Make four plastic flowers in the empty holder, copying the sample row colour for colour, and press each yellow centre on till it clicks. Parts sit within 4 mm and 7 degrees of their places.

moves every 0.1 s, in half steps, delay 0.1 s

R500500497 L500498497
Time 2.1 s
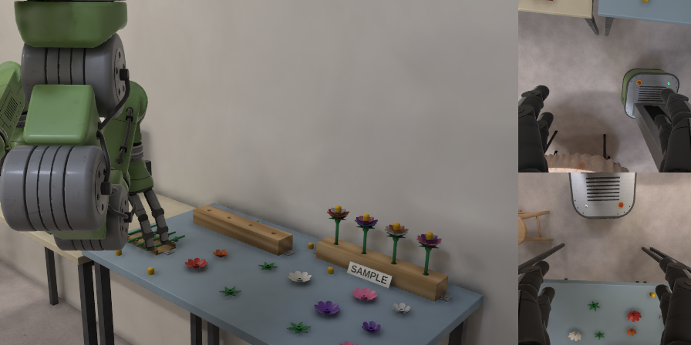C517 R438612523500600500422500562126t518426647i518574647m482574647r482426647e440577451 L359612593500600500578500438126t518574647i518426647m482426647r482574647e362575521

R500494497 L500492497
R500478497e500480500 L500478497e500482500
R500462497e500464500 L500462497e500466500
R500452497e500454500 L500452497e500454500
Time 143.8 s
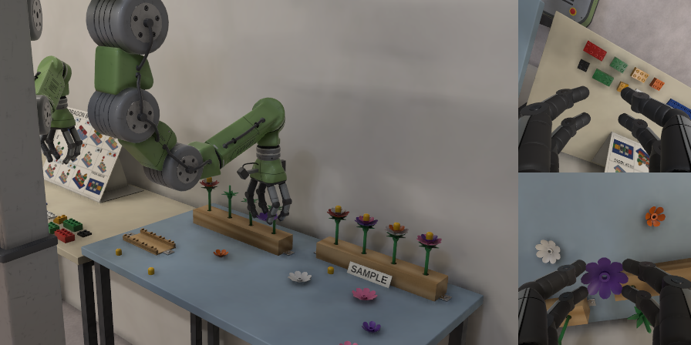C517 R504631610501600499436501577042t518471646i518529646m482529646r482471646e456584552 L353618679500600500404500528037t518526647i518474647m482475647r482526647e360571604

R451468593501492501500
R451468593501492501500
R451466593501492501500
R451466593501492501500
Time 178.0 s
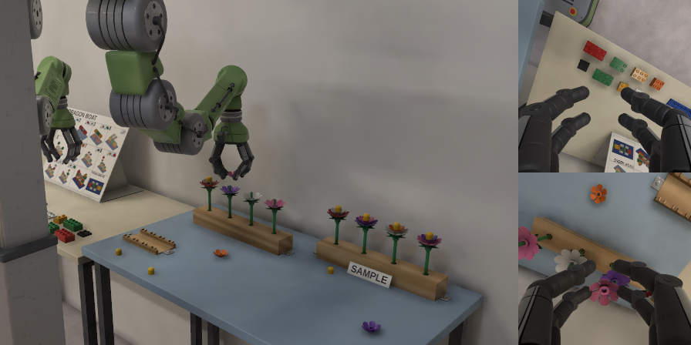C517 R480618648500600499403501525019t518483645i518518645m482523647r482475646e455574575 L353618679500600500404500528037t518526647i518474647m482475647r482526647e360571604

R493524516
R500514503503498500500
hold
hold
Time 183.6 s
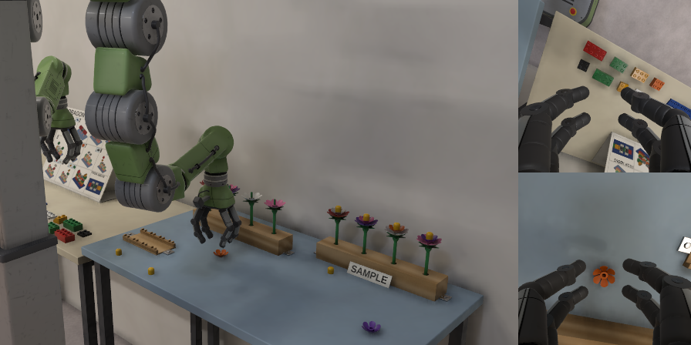C517 R473652609500600500411500546043t518471646i518530647m482530647r482471646e443593539 L353618679500600500404500528037t518526647i518474647m482475647r482526647e360572604

R504540498
R503534500
R499528499
R499522499
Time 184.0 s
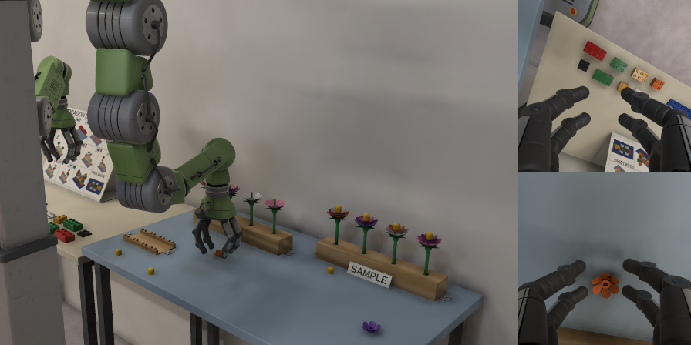C517 R474661609500600499411500546043t518471646i518530647m482530647r482471646e443594539 L353618679500600500404500528037t518526647i518474647m482475647r482526647e360572604

R500512497
R500504497
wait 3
R500502497t500503500i500497500m500497500r500502500
R500504497t500508500i500492500m500492500r500508500
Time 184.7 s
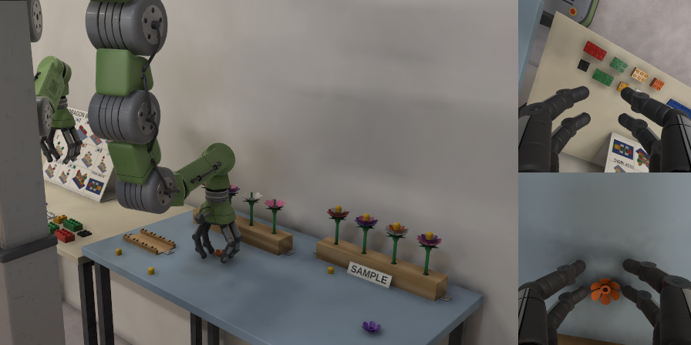C517 R474662609500600500411500546043t518471646i518530647m482530647r482471646e443595539 L353618679500600500404500528037t518526647i518474647m482475647r482526647e360572604

Rt500501500i500498500m500498500r500502500
Rt500504499i500493499m500493499r500507499
Rt500504499i500493499m500493499r500507499
hold
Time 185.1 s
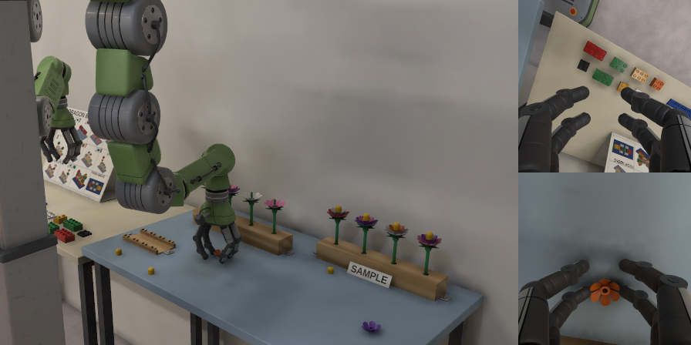C517 R474663609500600500411500546034t518475646i518525646m482525646r482475646e443595539 L353618679500600500404500528037t518526647i518474647m482475647r482526647e360572604

Ri500496499m500494499
R501498499
hold
R500490500
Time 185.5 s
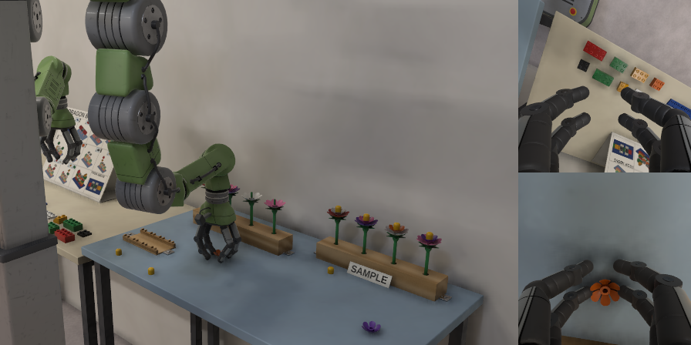C517 R474663609500600500411500546022t518480646i518518645m482524647r482476647e443595539 L353618679500600500404500528037t518526647i518474647m482475647r482526647e360572604

R500462500501496499500
R503432503501492499500
R513408515500490500500
R524400530499488501500
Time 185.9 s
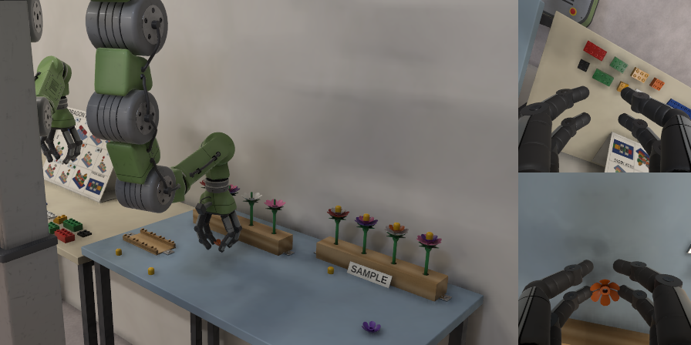C517 R474653610501600500409500543022t518480646i518518645m482524647r482476647e443594539 L353618679500600500404500528037t518526647i518474647m482475647r482526647e360572604

R536402550499486501500
R544412561500486500500
R550418566500486500500
R552422568500486500500
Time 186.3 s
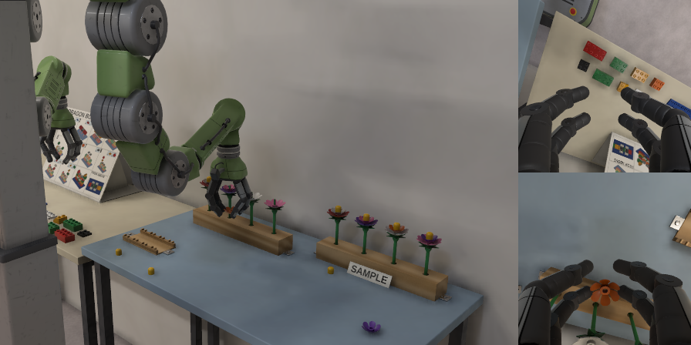C517 R482634621500600500406500534022t518480646i518518645m482524647r482476647e449589551 L353618679500600500404500528037t518526647i518474647m482475647r482526647e360572604

R553426569500486500500
R549434565500486500500
R535468547500490500500
R521504528501492499500
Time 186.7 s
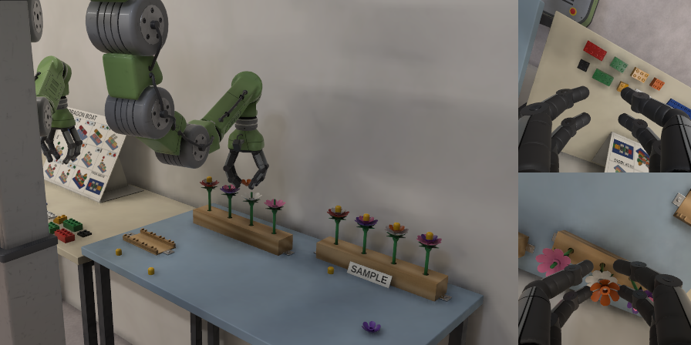C517 R493620636500600500403500523022t518480646i518518645m482524647r482476647e459577570 L353618679500600500404500528037t518526647i518474647m482475647r482526647e360572604

R509514508
hold
hold
R500500497
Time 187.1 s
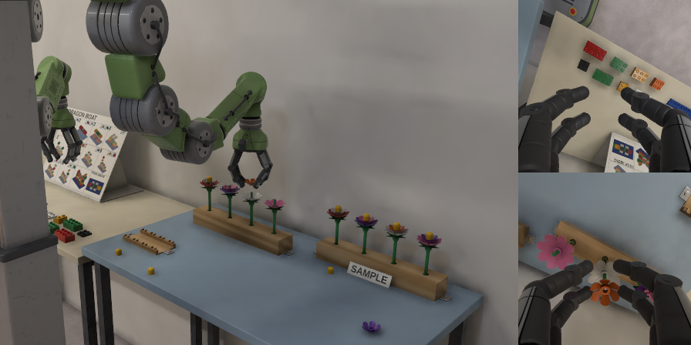C517 R494622638500600500402500521022t518480646i518518645m482524647r482476647e460577571 L353618679500600500404500528037t518526647i518474647m482475647r482526647e360572604

hold
hold
hold
hold
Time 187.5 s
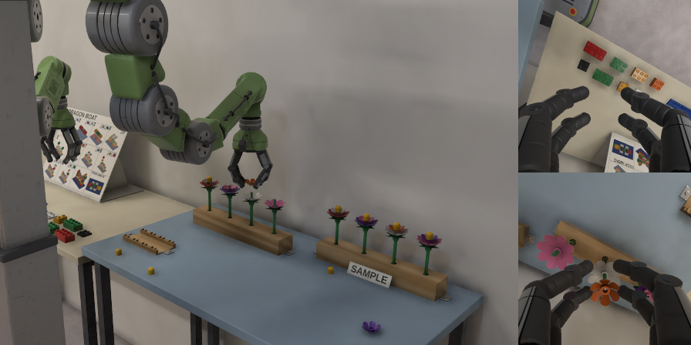C517 R494622638500600500402500521022t518480646i518518645m482524647r482476647e460577571 L353618679500600500404500528037t518526647i518474647m482475647r482526647e360572604

hold
hold
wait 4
R500512497
R500526497
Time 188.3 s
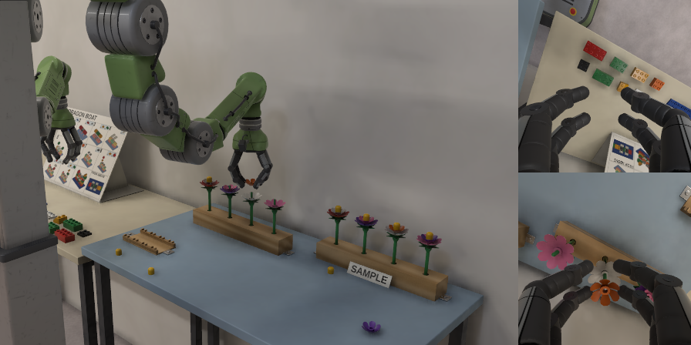C517 R494623638501600500402500521022t518480646i518518645m482524647r482476647e460578571 L353618679500600500404500528037t518526647i518474647m482475647r482526647e360572604

R498528496
R500522497
R500518497
R500514497
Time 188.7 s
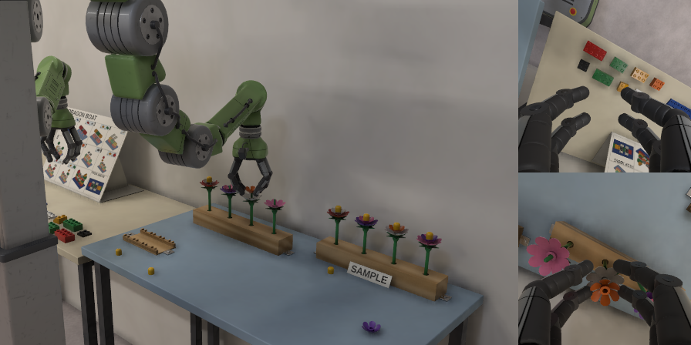C517 R494628638500600500402500521022t518480646i518518645m482524647r482476647e459579570 L353618679500600500404500528037t518526647i518474647m482475647r482526647e360572604

R500508497
hold
hold
hold
hold
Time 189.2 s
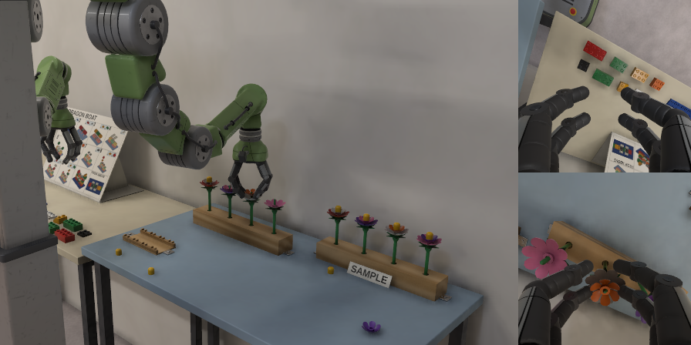C517 R494629638500600500402500521023t518480646i518518645m482524647r482476647e459580570 L353618679500600500404500528037t518526647i518474647m482475647r482526647e360572604

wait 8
Rt500499500i500502500m500496499r500504499
Rt500495501i500506501m500500499r500499500
Rt500492501i500510501m500505500r500495500
Rt500492501i500510501m500505500r500494500
Ri500507501m500505500
hold
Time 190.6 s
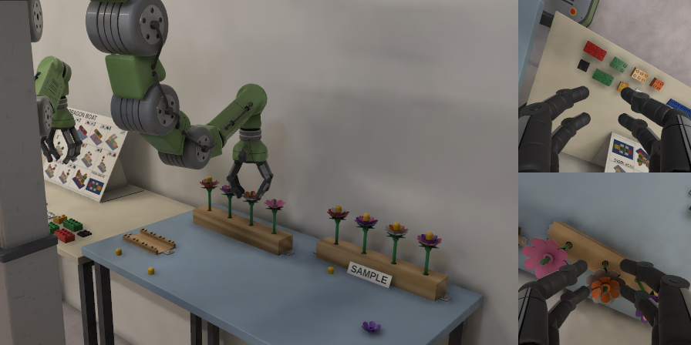C517 R494629638500600500402500521039t518472647i518527646m482528646r482472647e459580570 L353618679500600500404500528037t518526647i518474647m482475647r482526647e360572604

Rm500501500
hold
R499496499
R500494497
R503474491500504500500
R508450480500510500500
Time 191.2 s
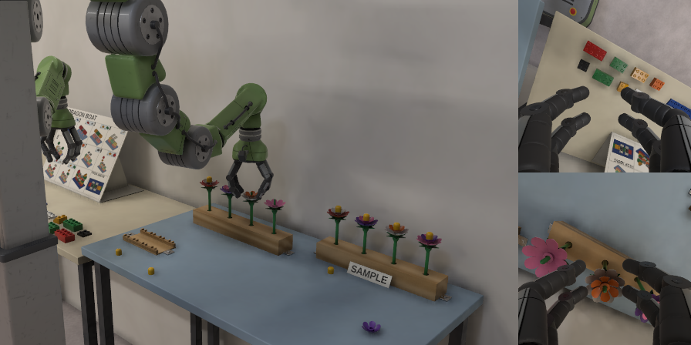C517 R494629638500600500402500521043t518471647i518529647m482530646r482470647e459580570 L353618679500600500404500528037t518526647i518474647m482475647r482526647e360572604

R523458455500518500500
R539488424499524501500
R549512404499526501500
R552520398500526500500
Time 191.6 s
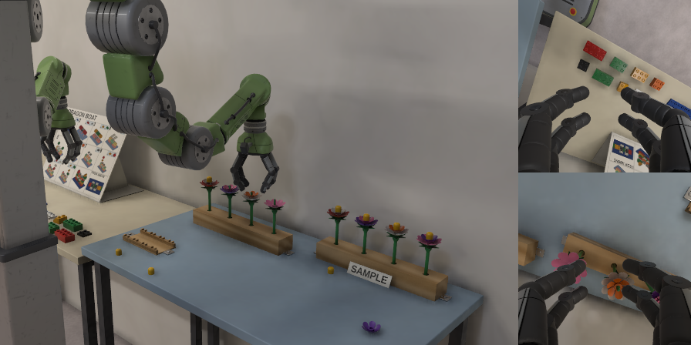C517 R499622629500600500405500533043t518471647i518529647m482530646r482470647e460580565 L353618679500600500404500528037t518526647i518474647m482475647r482526647e360572604

R552522398500526500500
R552522401500528500500
R551522402499528499500
R551522402497528500500
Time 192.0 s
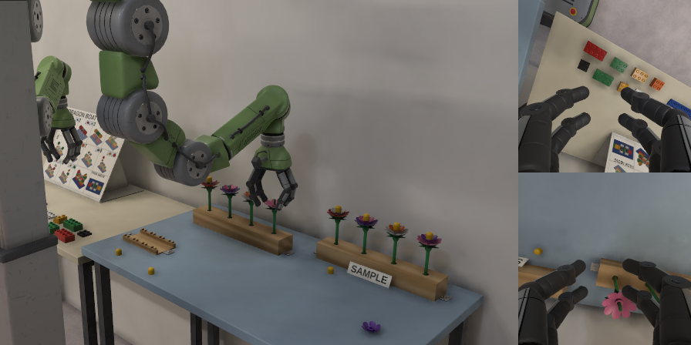C517 R510627608500600501414499550043t518471647i518529647m482530646r482470647e460584553 L353617679500600500404500528037t518526647i518474647m482475647r482526647e360572604

R549520401497526500500
R549520401500526500500
R549522401499526499500
R551522402499528499500
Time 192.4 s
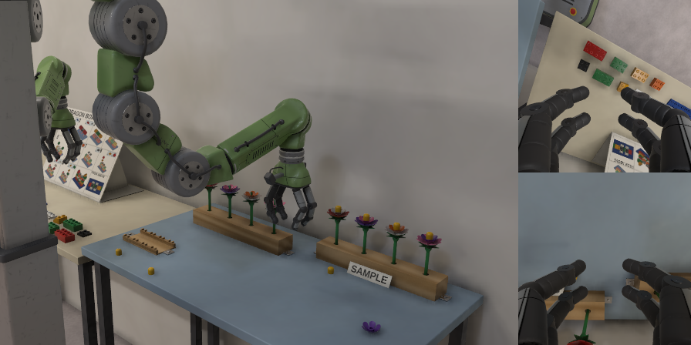C517 R522632585500600501427499568043t518471647i518529647m482530646r482470647e460587543 L353618679500600500404500528037t518526647i518474647m482475647r482526647e360572604

R551522402499526499500
R551520402499526499500
R551520402499528499500
R549520401499528499500
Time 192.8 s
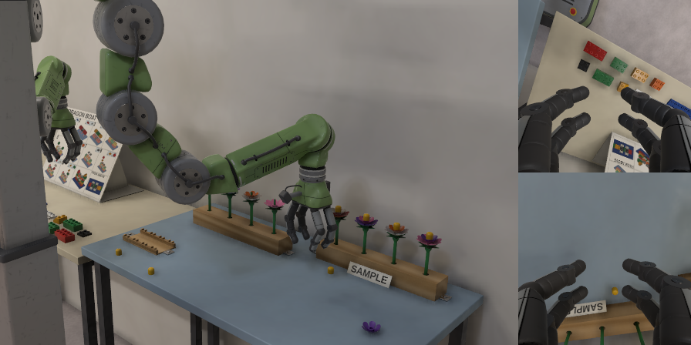C517 R532636568500600501439499579043t518471647i518529647m482530646r482470647e461588539 L353617679500600500404500528037t518526647i518474647m482475647r482526647e360572604

R551520402499526499500
R549520404499526499500
R549520404499526499500
R549520401499528499500
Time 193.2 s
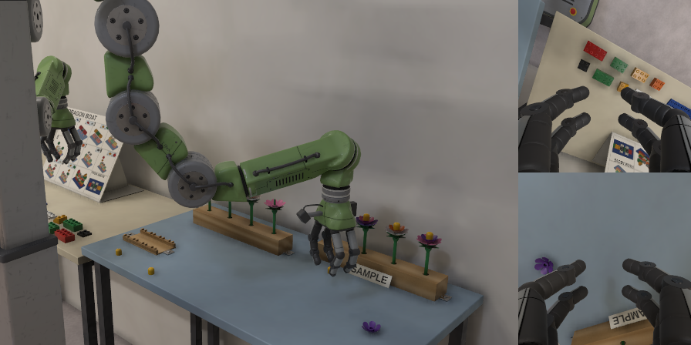C517 R542641547500600501456499590043t518471647i518529647m482530646r482470647e467588535 L353617679500600500404500528037t518526647i518474647m482475647r482526647e360572604

R548522405499526499500
R547528409499526499500
R533532432499522499500
R519536463499516499500
